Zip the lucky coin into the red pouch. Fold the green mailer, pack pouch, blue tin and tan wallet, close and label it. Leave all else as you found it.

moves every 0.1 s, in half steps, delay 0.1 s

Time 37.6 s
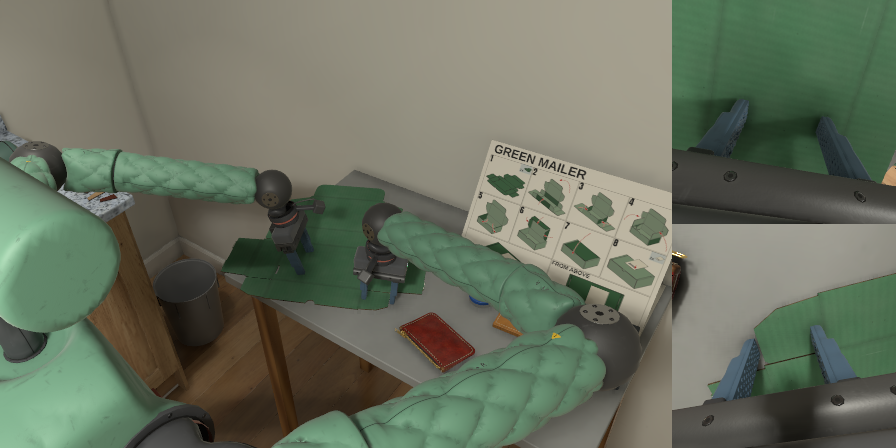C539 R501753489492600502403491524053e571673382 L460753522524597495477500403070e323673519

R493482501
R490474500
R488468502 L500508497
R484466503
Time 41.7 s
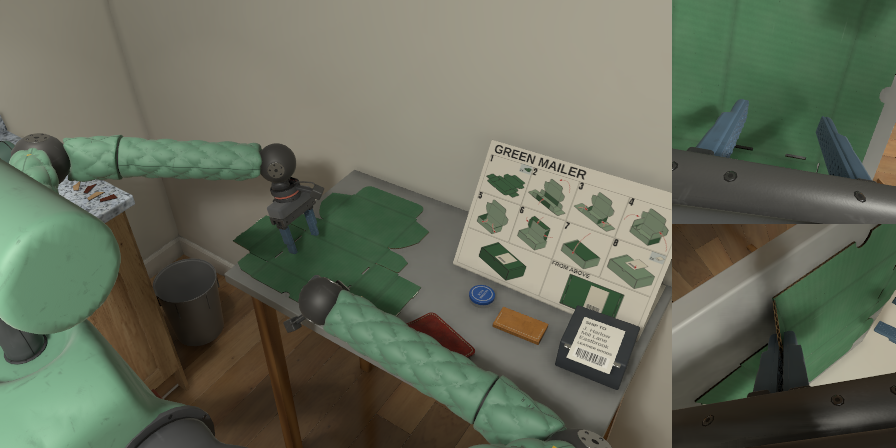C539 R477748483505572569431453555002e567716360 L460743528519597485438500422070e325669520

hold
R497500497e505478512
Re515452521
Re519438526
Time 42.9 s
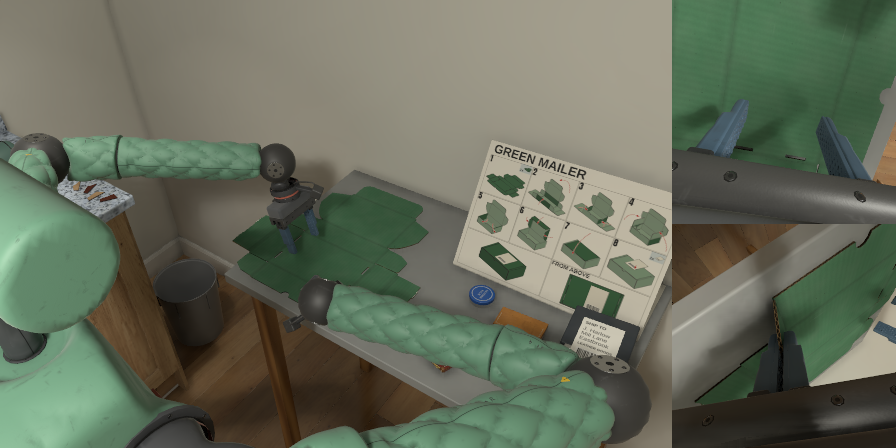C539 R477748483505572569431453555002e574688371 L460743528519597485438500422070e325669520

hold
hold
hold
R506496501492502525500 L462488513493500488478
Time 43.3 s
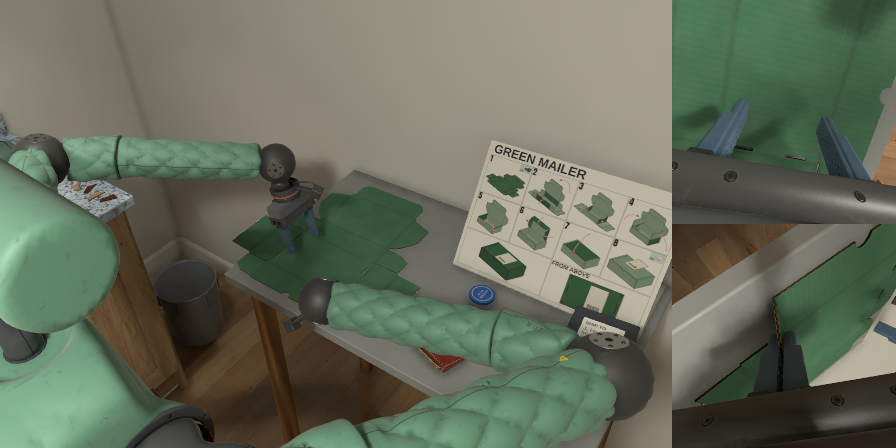C539 R477748483505572569431453555002e574680374 L460743528519597485438500422070e325669520

R510494502487504550500 L422478531483500476500
R510492502481506562500 L400472538473498460500
R510492502480510563500 L403470536466498453500e383510449
R513494503480514561500 L405472536465498451500
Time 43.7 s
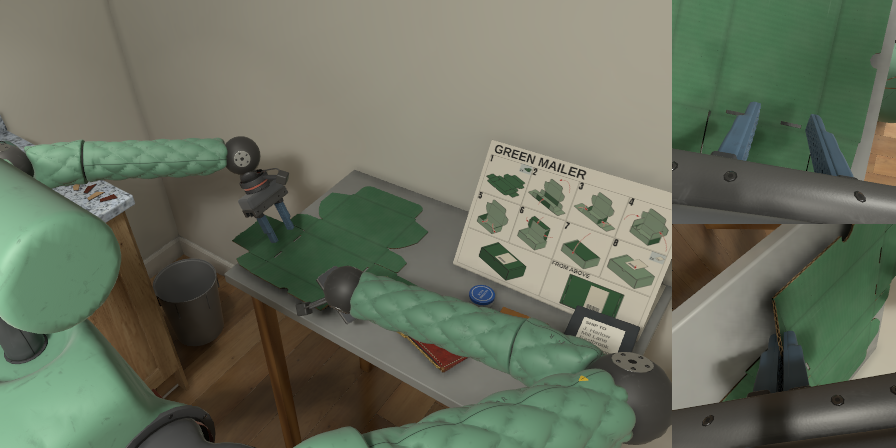C539 R479747484478576561455437563002e579680363 L441738535542585469438501421048e300670511

R515494503480518561500 L407472532467498450500
R515496503478522562500e507512474 L404484512470498454500
R513496503476526559500 L409496490476500465500
R510496502473528556500 L443502485486500480500
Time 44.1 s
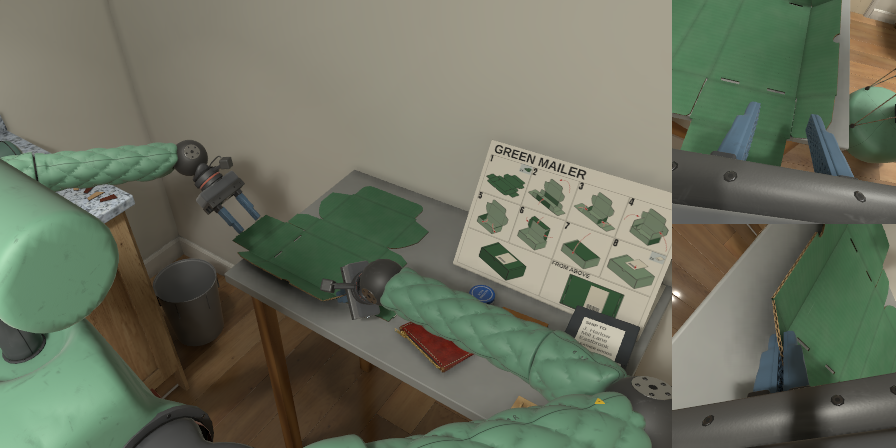C539 R481746485455570555493435576002e581683356 L422735538565560454440504420048e281670499

R510498502472530554500
R510498502471532550500 L502498496
R510498502468536549500
R507498502467538545500e494528492
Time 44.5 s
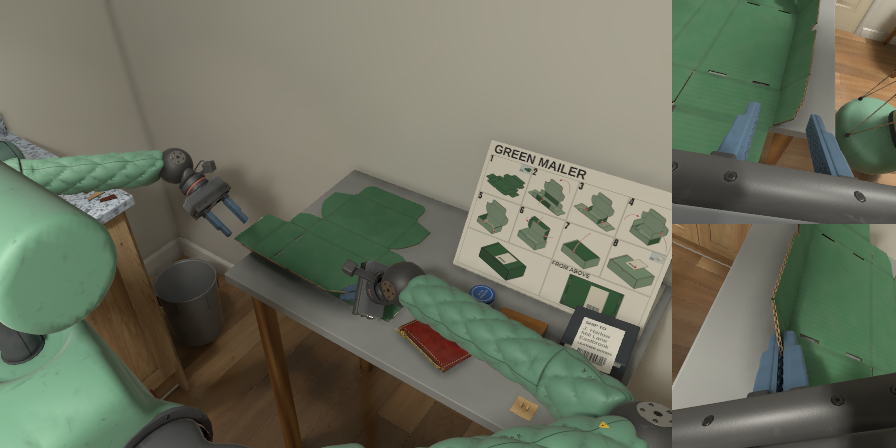C539 R483746486441561553532457584002e581690351 L419736538567557453440504420048e279670498

R504498502465538542500 L501498494
R504498502462536539500e495510507 L514510486
R506500501463534533500 L529522476
R506500501475522520500 L538528471
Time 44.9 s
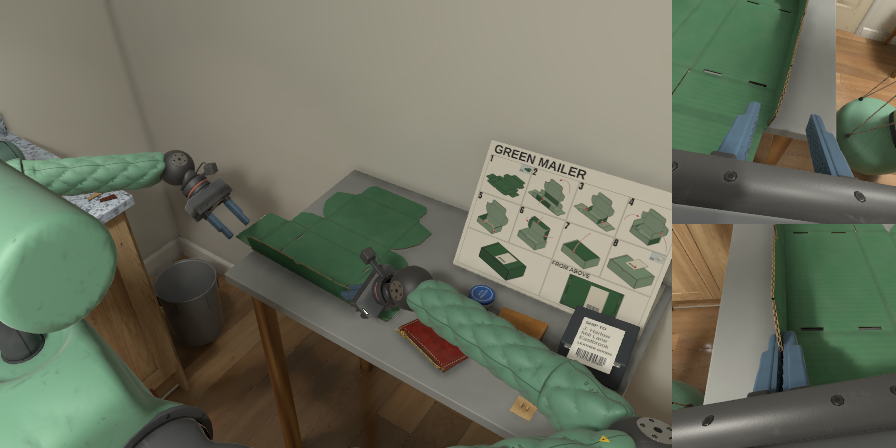C539 R484746487438556555561490579002e580692349 L422738536567557452440504420048e281672499

R503500497488508507500 L537528472
L537530470e535520520
L534526472500500500460
L522514482500500500460
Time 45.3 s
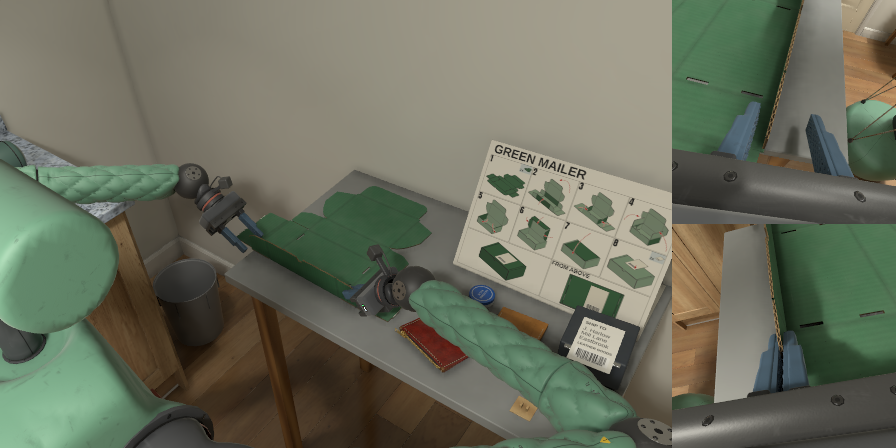C539 R484746487438556555564496577002e580693349 L430745530567557452440504420048e285675501

L506502492500500500460
L500496497500500500460
L500496497500500500479
R500498497
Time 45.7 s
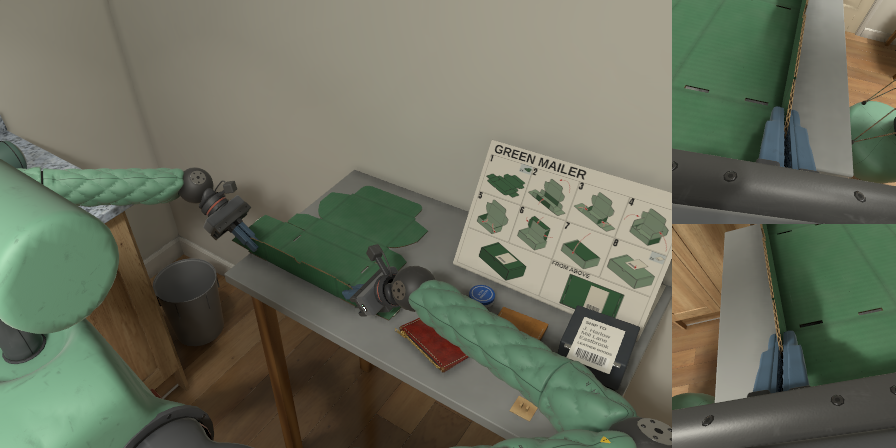C539 R484746487438556555564496577002e580693349 L431746529567557452440504420003e286675502

hold
hold
R501498502477512513500 L503498500481488518500
R504498505458526527500e494492528 L505496503463474533500
R506498508446530532500 L509498505456470544500
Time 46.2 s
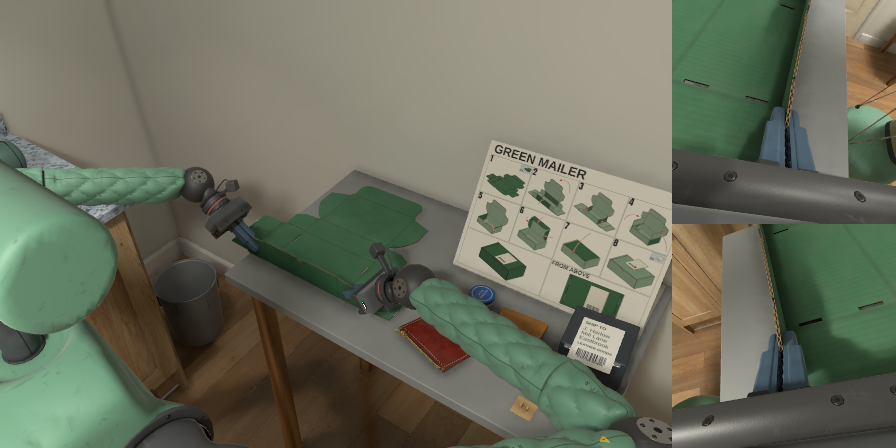C539 R485746488437557552570514570002e580692350 L431746530565557450448486416003e288675503

R506500508443530531500 L509498505458470547500
R504500507442528527500e491480546 L509500505460472549500e547494529
R504498507441526525500e491472552 L509498505462472552500
R504498507438524522500 L509498505463474556500
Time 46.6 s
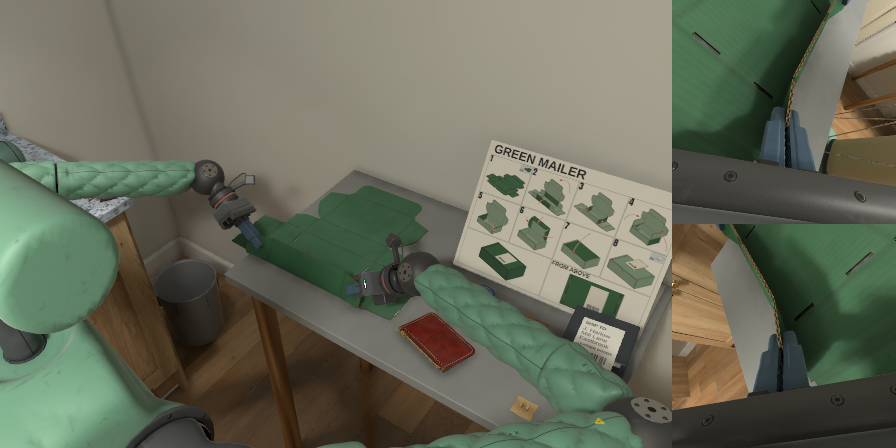C539 R486746490434562543575548545002e580689354 L433746532557561445473452417002e292674506

R505502509435522522500 L509502505465478558500
R503502510436520519500 L509502505467480558500
R503502510436516516500e476482569 L511502504472482557500
R502502509440514513500 L510500502475486554500
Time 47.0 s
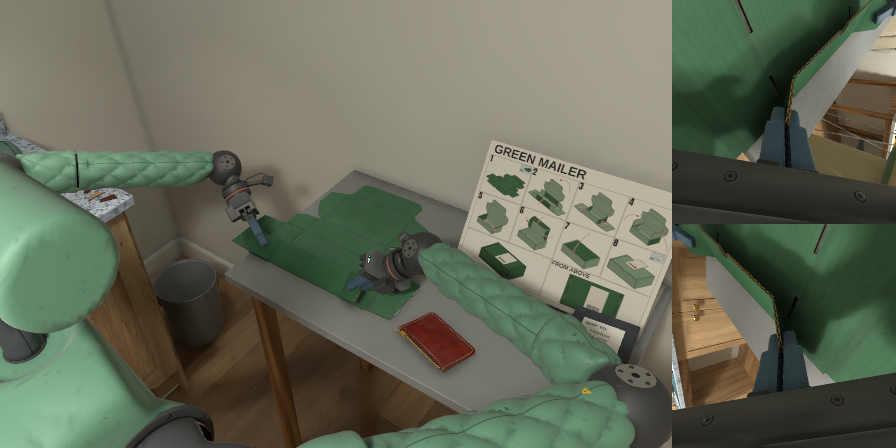C539 R487747492429567522569572500002e577682367 L435747533538567437516428433003e306672513

R499502506448510509500 L507500499478490549500e578494532
R500504503464506506500 L506502498485494533500
R498506501485502504500 L503504497493500514500
R496506495513496500500 L498504494501504486500
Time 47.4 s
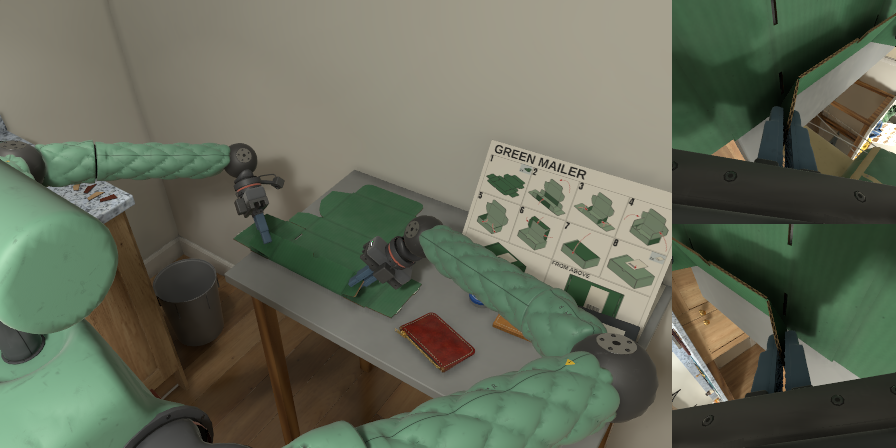C539 R488746493428569510566572480005e575679373 L436746534527569433534428440005e313670516

R495502491537490495500 L494500489512510464500
R493498488553486492500e511534457 L490496488521514449500
R493496485562486488500e513532450 L490494488527514442500
R492494484567482484500e512534449 L488492489532518438500
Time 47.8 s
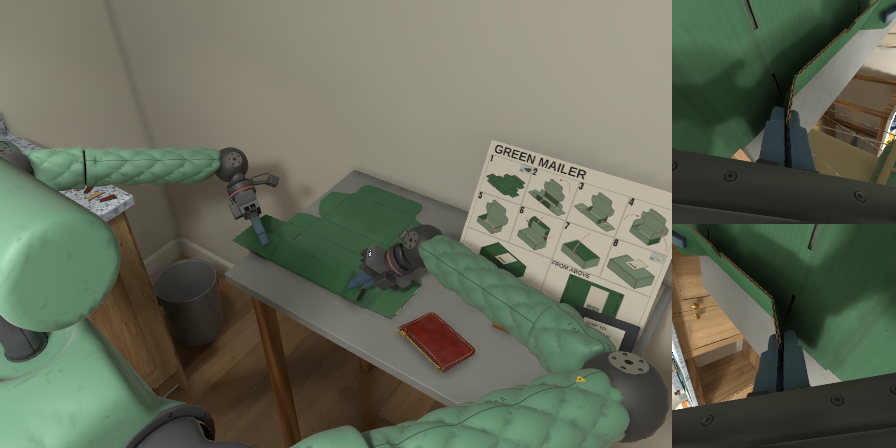C539 R487747492430567524571570508003e577682367 L435747533539567437508430429003e306672513

R492494484569480480500e509534454 L488492489536520440500
R493494485566476477500 L491494489538524443500
R494494487564474474500 L491494489541526443500
R494496489560472472500 L492496491542528447500e472512482
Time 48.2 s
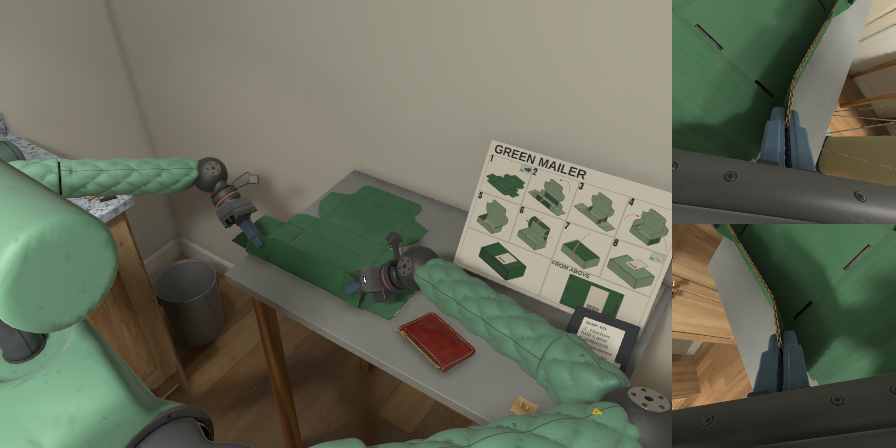C539 R486746489435563542575545549002e580687357 L433746531556563446469455416003e294674507

R495496488557472471500 L492496491542528450500e481510487
R495496488550472472500 L494496489538526458500
R495496491542476476528e498518488 L495496491535522466528
R498496494524486485500e497512497 L496496495520514481500
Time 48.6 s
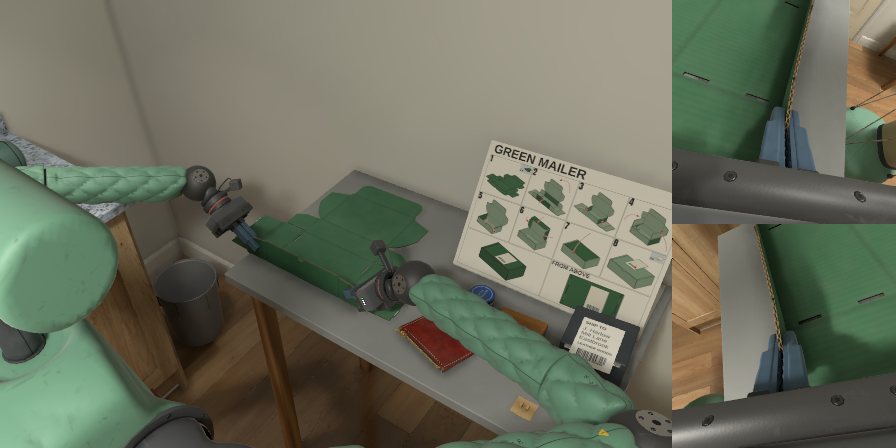C539 R484746487438559552565501576002e580691350 L431746530566558453442499418003e286675502

R499496496510496497500 L497496497506506492500
L500496497
R505492491 L496492501
R536462465 L461462525
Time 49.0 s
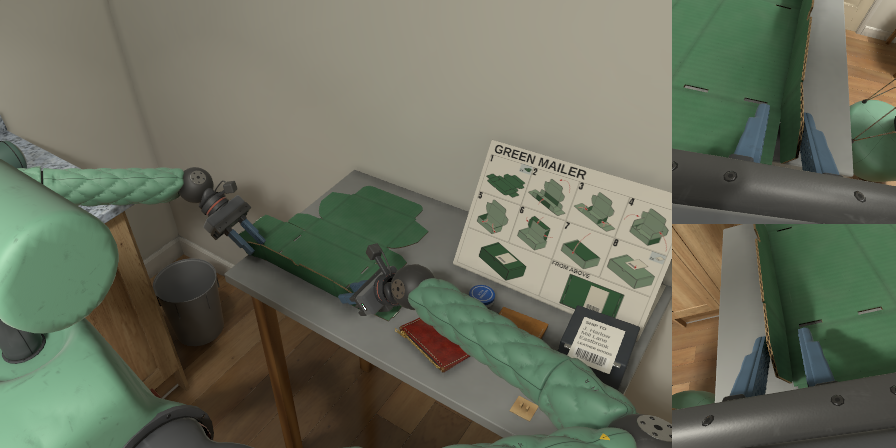C539 R484746487438557554564497577030e580692349 L431746530567557452440504420031e286675502

R564436440e524470428 L429436546
R550446451 L443446534
L479476512
R502500499
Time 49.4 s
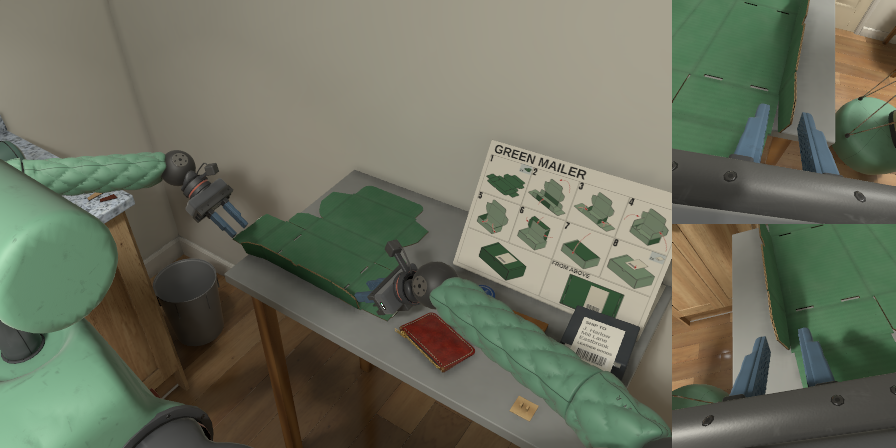C539 R494736478438557554564497577030e585687337 L420736536567557453440504420031e280670498

hold
hold
hold
R499494493 L498492491
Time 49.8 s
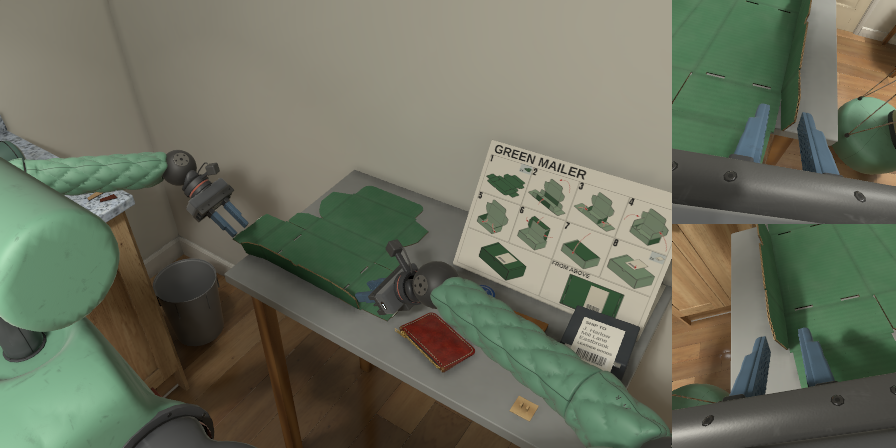C539 R494737479438557554564497577030e585687337 L421737537567557452440503420031e280670498

R499494493
hold
hold
hold
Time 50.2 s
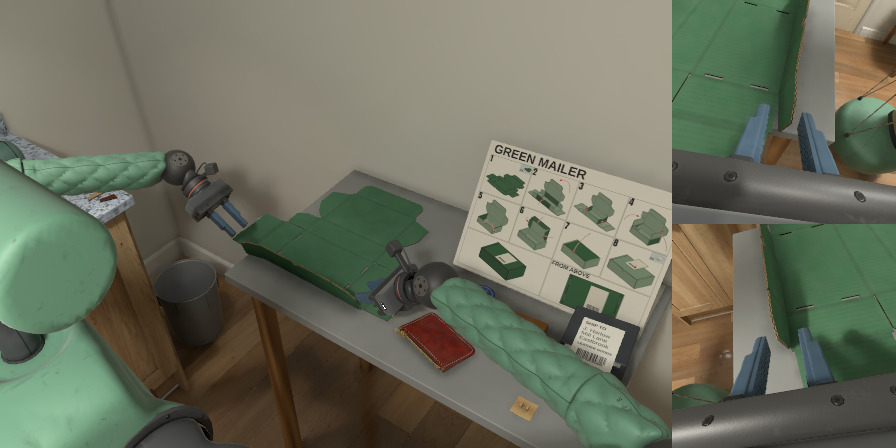C539 R494737478438557554564497577030e585687337 L420737536567557452440503420031e280670498

L500496497
R504488517492500491540e494500536 L512496505499488508522
R514472555478500474500e487476591 L534498526495466525500
R503472586470498463500e474444648 L551502541491450536500
